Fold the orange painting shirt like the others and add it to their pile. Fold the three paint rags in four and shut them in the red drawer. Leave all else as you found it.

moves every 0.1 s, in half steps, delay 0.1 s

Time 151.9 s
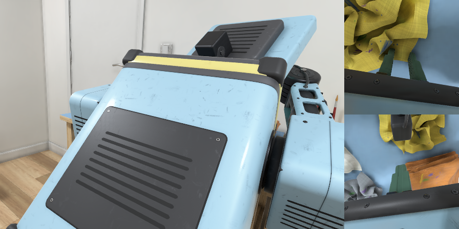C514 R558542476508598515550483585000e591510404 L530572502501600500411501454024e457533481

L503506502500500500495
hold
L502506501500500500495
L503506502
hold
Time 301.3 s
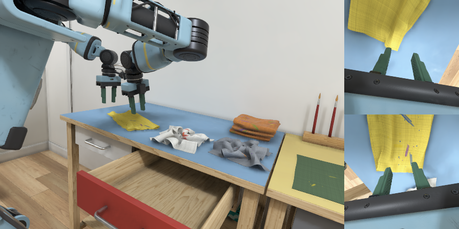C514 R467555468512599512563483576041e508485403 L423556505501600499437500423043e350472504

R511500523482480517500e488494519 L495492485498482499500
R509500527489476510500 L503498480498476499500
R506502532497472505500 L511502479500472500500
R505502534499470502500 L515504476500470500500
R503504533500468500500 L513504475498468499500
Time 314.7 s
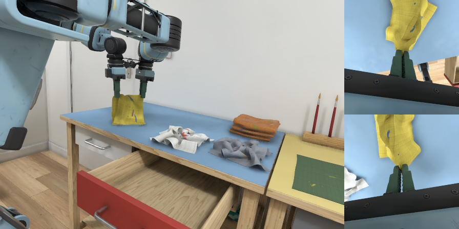C514 R466542496496600498451499587005e491479423 L439542480505600503549500413003e365464499

R489450479499508502500 L484450488500508500500
R489450477500510500500 L483450485499510502500e486468501
R486450473500510500500 L482450484499510502500e484464499
R485450472500510500500 L480450483500510500500
R486454473498510499500e513470487 L482454484500510500500
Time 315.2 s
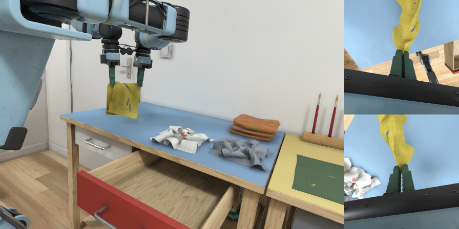C514 R463528489495600498459500591005e496472420 L435528476505600502541500409003e360456500

R492470483497508501500 L487472490500508500500
R498490496499502502500
hold
R502502501 L502500501
hold
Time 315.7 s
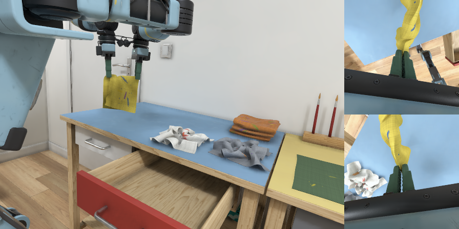C514 R461522486495600498463500593005e498468418 L432522474505600502536500407003e358452500

hold
hold
hold
hold
hold
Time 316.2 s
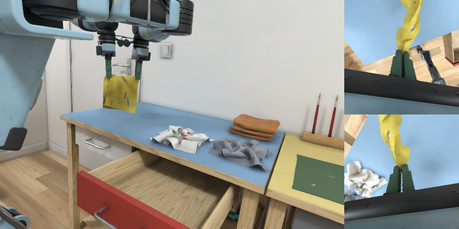C514 R461522486495600498463500593005e498469418 L432522474505600502536500407003e358452500

hold
hold
hold
hold
hold
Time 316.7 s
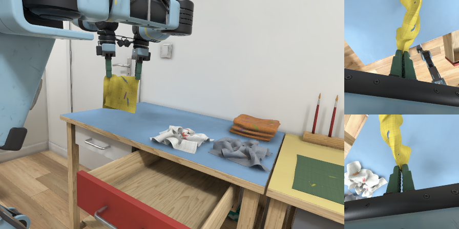C514 R461522486495600498463500593005e498469418 L432522474505600502536500407003e358452500

B500500498
B500500492
B500500482
B500500471
B500500461
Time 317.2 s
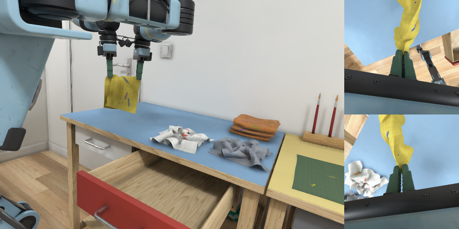C514 R464522483495600498466500594005e498469415 L434522473506600502534500406003e361452500

B500500452
B500500443
B500500436
B500500430
B500500426
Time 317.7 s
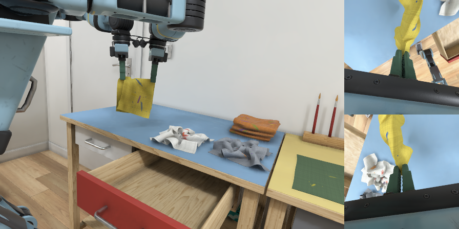C514 R482522465495600499484500599005e503469391 L451522460506600501515500401003e384452501

B500500423
B500500422
B500500422
B500500424
B500500427
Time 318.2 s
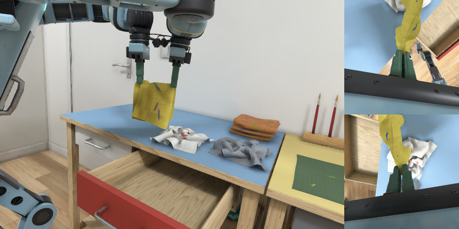C514 R502522431495600501514500599005e501469354 L472522436506600499486500401003e419452494

B500500431
B500500437
B500500445
B500500453
B500500462
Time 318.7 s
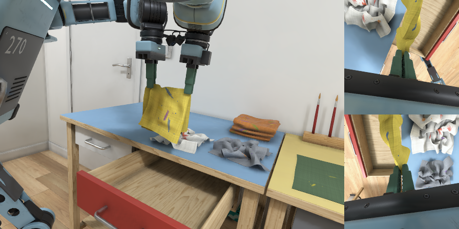C514 R511522399495600502538500593005e491469324 L483522411505600498462500408003e447452480

B500500472
B500500482
hold
hold
hold
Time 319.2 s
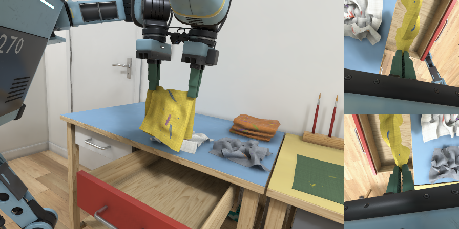C514 R513522386495600503546500589005e485469314 L485522401505600497453500412003e456452473

B500500499
hold
hold
hold
hold
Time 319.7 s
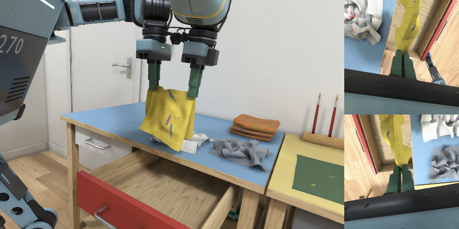C514 R513522386495600503546500589005e485469314 L485522401505600497453500412003e456452473

hold
hold
hold
hold
hold
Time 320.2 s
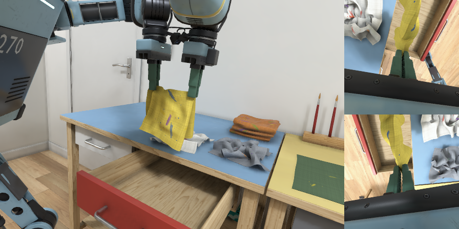C514 R513522386495600503546500589005e485469314 L485522401505600497453500412003e456452473

hold
hold
hold
hold
hold
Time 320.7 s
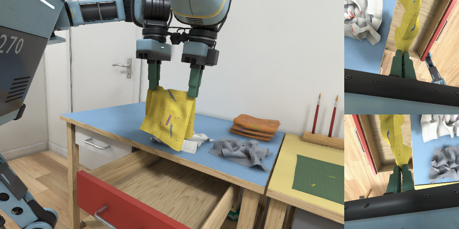C514 R513522386495600503546500589005e485469314 L485522401505600497453500412003e456452473

hold
hold
hold
hold
hold
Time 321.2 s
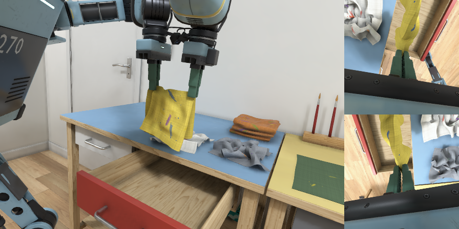C514 R513522386495600503546500589005e485469314 L485522401505600497453500412003e456452473

hold
hold
hold
hold
R519526488500504500500 L520526491500502500500
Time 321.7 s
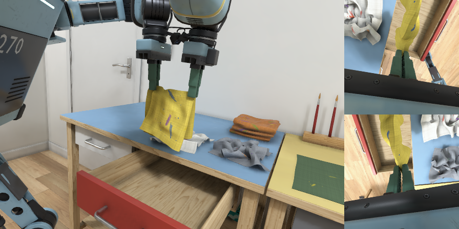C514 R513522386495600503546500589005e485469314 L485522401505600497453500412003e456452473

R538552476500506500500 L541552483500506500500
R546564472500506500500 L551566478502508501500
R546560472500506500500 L551562478500506500500
R545560473500508500500 L546562479500506500500
R544560475499508497500 L545560481498506499500e515536457
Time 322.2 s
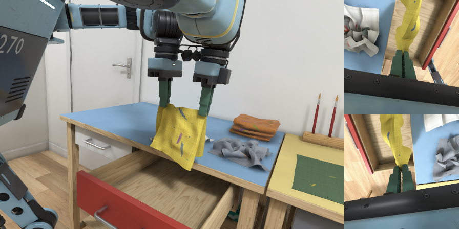C514 R522534380495600503551500586005e485475313 L495534396504600498449500414003e460461466

R537560483 L542558486498506499500e510536464
R532558487500502500500 L536558491e508540472
R529556492500502500500 L529558494501502498500
R526554495501504498500 L526556495501502498500
R517548499 L519548500
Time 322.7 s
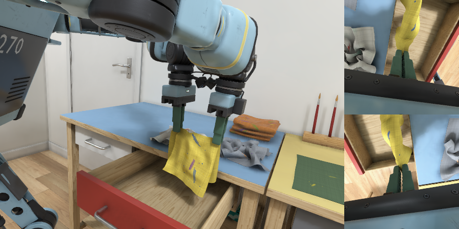C514 R531551376495600503554501584005e485484317 L505551393504600497446500416003e463473457

R508544502e497516520 L510544504
R504540505e497514520 L504540505
R503538507 L503538507
R501542506 L501542506
R503536502 L503536502
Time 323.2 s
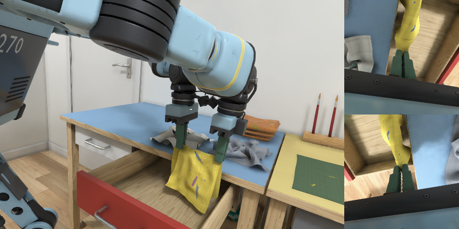C514 R534563376496600503555500583005e483490322 L508563393504600497446500416003e463481454

R496528495 L495528492
R491518485500500500500 L489518484
R488516478 L485516479
R486514477 L487514480
R486514477 L485514479
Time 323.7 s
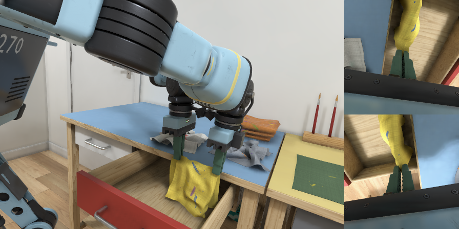C514 R533570374496600503555500583005e483494320 L507570391504600497446500416003e463485451

R485512479 L486514477e502502482
R483514478 L484514476
R484514476 L486512477
R486516477 L485516479
R486520477 L485520479
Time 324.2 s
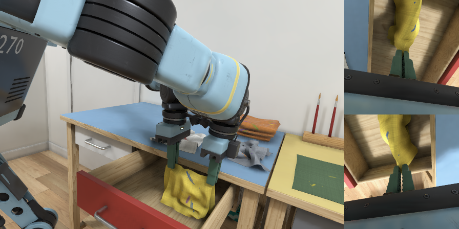C514 R528574368496600503555500583005e482495312 L503574385504600497445500416003e463487446

R487522480e496502479 L485522479
R487520480 L487520480
R486520477 L487522480
R486522477 L486522477
R487526480499500502500 L487524480499502502500
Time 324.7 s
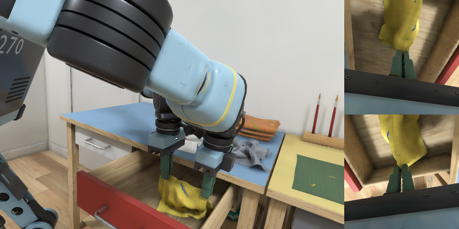C514 R525579362496600503555500583005e481497305 L499579379504600497446500416003e462491442

R487526483 L488526481
R489526484497500501500 L489528484497500501500
R490528482496500502500 L487528483497500501500
R488528481 L487528483497500501500
R489526484497500501500 L490526482496500502500
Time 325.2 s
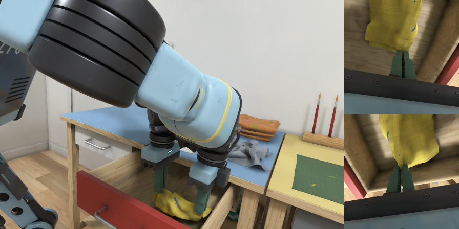C514 R521587357494600501555502583005e479500303 L495587374503600495445498416003e460497437

R489526484497500501500 L491526485
R491524488496500502500 L490524487e492512483
R491522488 L491522488497500501500e493510484
R493522489499500502500 L491522488496500502500
R492526486497500501500 L491524488
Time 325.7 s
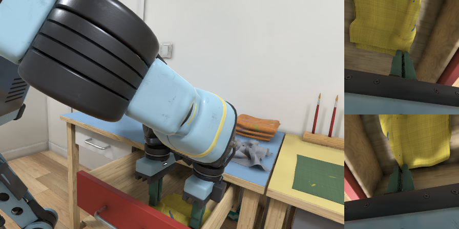C514 R519593353493600499555505583005e478503302 L493593369502600493445495416003e458501432

R493522489497500501500 L493522489497502501500
R495512492 L494514494
hold
hold
hold
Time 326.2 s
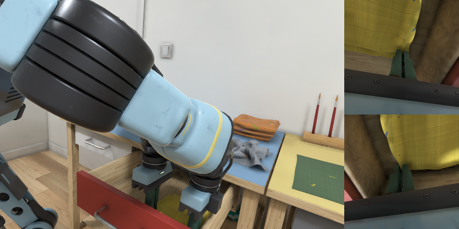C514 R517598350492600497555507583005e477505302 L491598367501600491445493417003e456505430

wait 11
R498500499500500500505 L499500497499500502510
R498500496500500500506 L498500496499500502509
R496500495 L496500495
R496500495500500500506 L497500493500500500505
R498500496 L499500494
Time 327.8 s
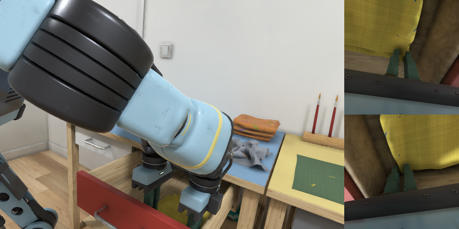C514 R517598349492600497555507583011e476505301 L491598367500600491445492417012e456505430

R498500496499500502505 L498500496500500500509
R498500496 L496500495
R498498496 L496498495
R498492496 L498492496
R499486497 L498484499
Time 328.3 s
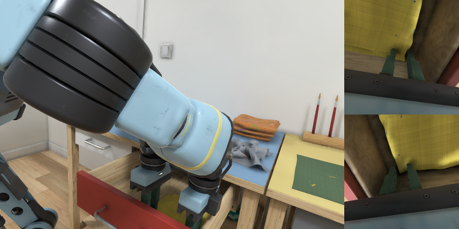C514 R516598348492600497555507583022e476505300 L490598365500600491445492417023e456505429

R500482500 L500482500
R500478500 L502478501
R502462504e508474491 L502462504
R506446509 L505446508
R507440511 L507440511e517454522
